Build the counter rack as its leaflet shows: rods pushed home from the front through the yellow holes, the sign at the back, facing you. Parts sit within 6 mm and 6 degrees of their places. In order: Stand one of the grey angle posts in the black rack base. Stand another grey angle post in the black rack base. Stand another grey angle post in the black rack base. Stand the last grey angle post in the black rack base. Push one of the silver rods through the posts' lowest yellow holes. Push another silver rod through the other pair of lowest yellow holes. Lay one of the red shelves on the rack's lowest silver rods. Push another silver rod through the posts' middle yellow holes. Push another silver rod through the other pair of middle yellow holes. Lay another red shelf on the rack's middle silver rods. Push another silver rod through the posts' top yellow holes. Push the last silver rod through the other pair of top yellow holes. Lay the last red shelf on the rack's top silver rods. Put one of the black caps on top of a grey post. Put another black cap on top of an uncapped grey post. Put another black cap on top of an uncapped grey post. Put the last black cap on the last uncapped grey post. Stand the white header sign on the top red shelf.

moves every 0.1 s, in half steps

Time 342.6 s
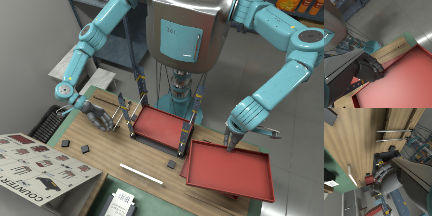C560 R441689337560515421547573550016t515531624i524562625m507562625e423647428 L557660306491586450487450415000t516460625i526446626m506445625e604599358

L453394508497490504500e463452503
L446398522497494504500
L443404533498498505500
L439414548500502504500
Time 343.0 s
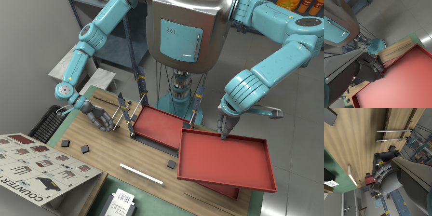C560 R441689337560515422547573550016t515531624i524562625m507562625e423647428 L546639310491586450492450414000t516460625i526446626m506445625e597590359

L437424558501506502500e469458513
L435438571502510499500e470460515
L436448581501512497500e469464513
L437460588501514497500e470470513
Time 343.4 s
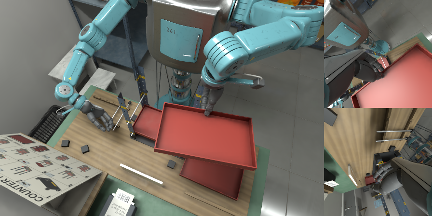C560 R440689337560515421547573550016t515531624i524562625m507562625e423647428 L532625324488587453487452413000t516460625i526446626m506445625e590582361

L438468591501514497500e469472513
L438476596503516496500e467474514
L442482598503516496500e464476513
L444490602501516497500e462478514
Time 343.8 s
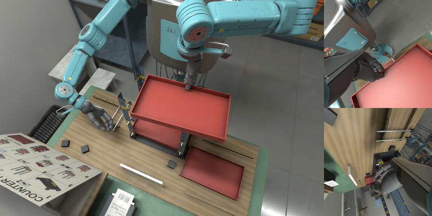C560 R441689337560515421547573550016t515531624i524562625m507562625e424647428 L519620344486589456476454414000t516460625i526446626m506445625e583577364

L449498599501516497500e462482514
L455508589501514497500e464486513
L465518573502512499500e469492509
L479528548500508500500e483502502
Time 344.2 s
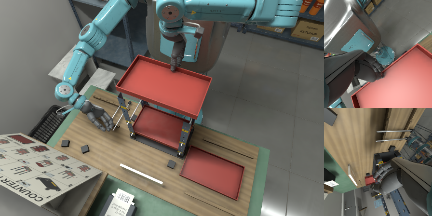C560 R441689337560515421547573550016t515531624i524562625m507562625e423647428 L509622363483590459466456417000t516460625i526446626m506445625e575574366

L492536524500504500500e493510495
L497536508e499512494
L498528501e502508495
L500514500
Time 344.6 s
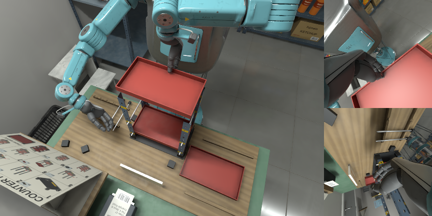C560 R441689337560515421547573550016t515531624i524562625m507562625e423647428 L508630366483590460464457417000t516460625i526446626m506445625e573577365

hold
hold
hold
hold
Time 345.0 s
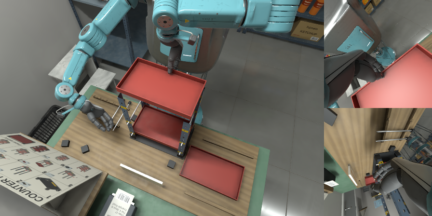C560 R441689337560515421547573550016t515531624i524562625m507562625e423647428 L508630366483590460464457417000t516460625i526446626m506445625e574577365

L500496500496500502500
hold
hold
hold
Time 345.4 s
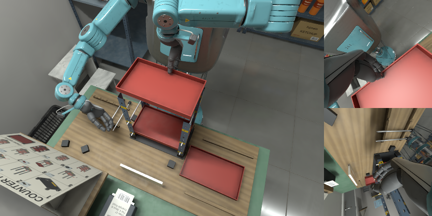C560 R441689337560515421547573550016t515531624i524562625m507562625e423647428 L508630366483590460465456417000t516460625i526446626m506445625e574577365

L498500501
L498506501
L499508503500498500500
L501510502
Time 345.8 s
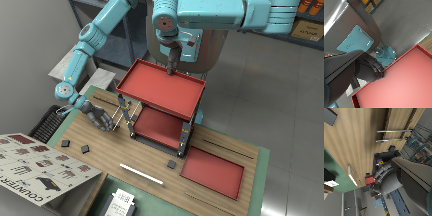C560 R441689337560515421547573550016t515531624i524562625m507562625e423647428 L508632366483590460465457417000t516460625i526446626m506445625e573577365

L498510501
L498510501498498501500
L498508501500498500500
L498508501500498500500
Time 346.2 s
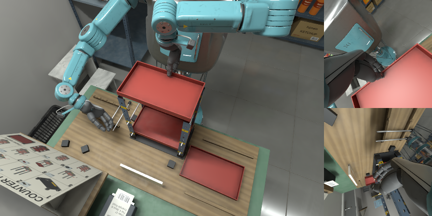C560 R441689337560515421547573550016t515531624i524562625m507562625e423647428 L508634366484591461466458416000t516460625i526446626m506445625e573579364

L500506500
L501504502
L501504502
L500506500
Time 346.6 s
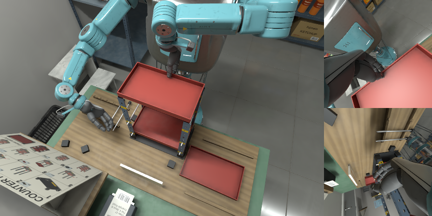C560 R441689337560515421547573550016t515531624i524562625m507562625e423647428 L508636366484591461466458416000t516460625i526446626m506445625e573579363

L500508500
L501510502
L501510502
L500510500
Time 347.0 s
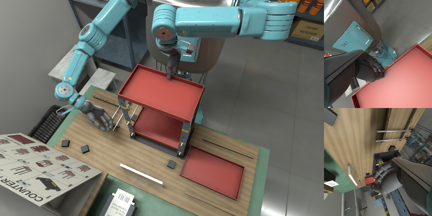C560 R441689337560515421547573550016t515531624i524562625m507562625e423647428 L508639366484591461466458416000t516460625i526446626m506445625e573581363

L500508500e498498501
L500508500e498498501
L501508502e498500501
L501510502e497502499
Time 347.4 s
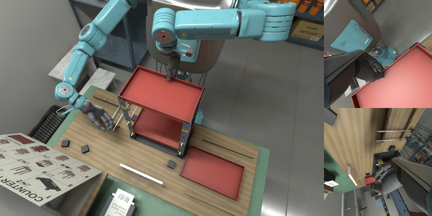C560 R441689337560515421547573550016t515531624i524562625m507562625e423647428 L508641366485591461466458416000t516460625i526446626m506445625e573581363

Le498500501
hold
hold
hold
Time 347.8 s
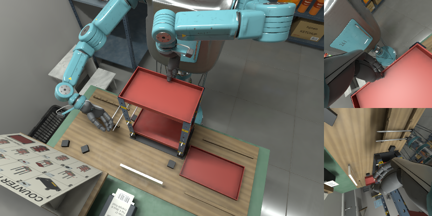C560 R441689337560515421547573550016t515531624i524562625m507562625e423647428 L508642366485591461466458416000t516460625i526446626m506445625e573582362

hold
L500508500
L500518500
L500536500
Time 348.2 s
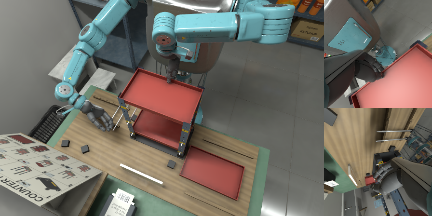C560 R441689337560515421547573550016t515531624i524562625m507562625e423647428 L508644366484591461466458416000t516460625i526446626m506445625e572583362

L500552500e494518492
L501568502e495524489
L501576502e492530488
L501580502e489536487
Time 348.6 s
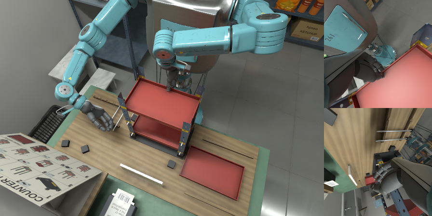C560 R441689337560515421547573550016t515531624i524562625m507562625e423647428 L508660366485591461466458416000t516460625i526446626m506445625e571588360

L500580500e486538489
L500576500e487536491
L500568500e491536491
L501552502e493524495
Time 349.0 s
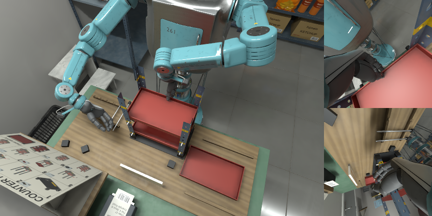C560 R441689337560515421547573550016t515531624i524562625m507562625e423647428 L508676366485591461466458416000t516460625i526446626m506445625e569597357

L501536502498498501500e492518497
L500522500e493512499
L500512500e497506499
L500504500e498498501
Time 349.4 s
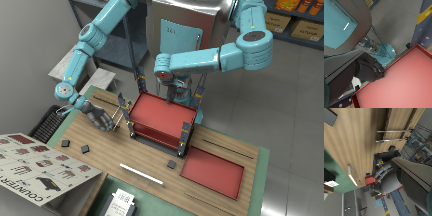C560 R440689337560515421547573550016t515531624i524562625m507562625e423647428 L508680366485591461467458415000t516460625i526446626m506445625e567600357

Le498498501
hold
hold
hold
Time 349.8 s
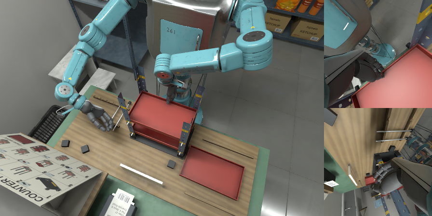C560 R441689337560515421547573550016t515531624i524562625m507562625e423647428 L508681366485591461467458415000t516460625i526446626m506445625e567600357

L500500500500500500500t502486495i498506498m500506497
Lt500499500i500501500m500501500
Lt500501500i500499500m500499500
Lt500501500i500498500m500498500
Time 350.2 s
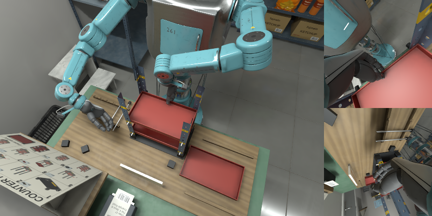C560 R441689337560515421547573550016t515531624i524562625m507562625e423647428 L508681366485591461467459415003t516462625i526444626m506444625e567600357

Lt500501499i500498499m500497499
Lt500502500i500498500m500497500
Lt500508499i500492499m500493500
Lt499507500i499494500m500495501
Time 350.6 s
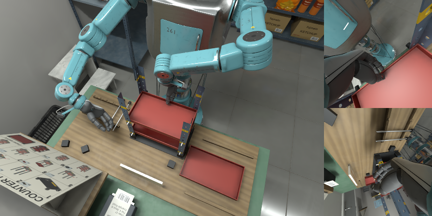C560 R441689337560515421547573550016t515531624i524562625m507562625e423647428 L508681366485591461467458415013t516466625i526440626m506438625e567600357

Lt499504499i498496499m500498500
hold
Li499500500
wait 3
L500494500
L500486500
